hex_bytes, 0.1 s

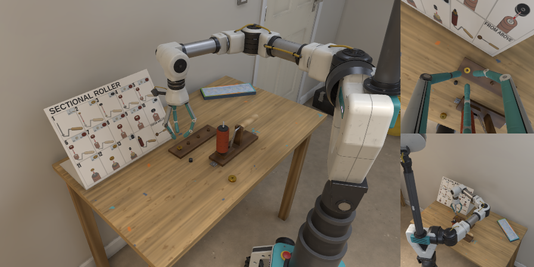R -76 685 924, 1 100 0, 68 -1 74, 34, tips 0 -24 199, 20 11 200, -20 11 199. Base. Camera 1555, 0 59 80, 100 -1 0

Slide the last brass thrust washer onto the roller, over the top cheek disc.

7F9807852800800800CE2800800800800800800800800800800800800
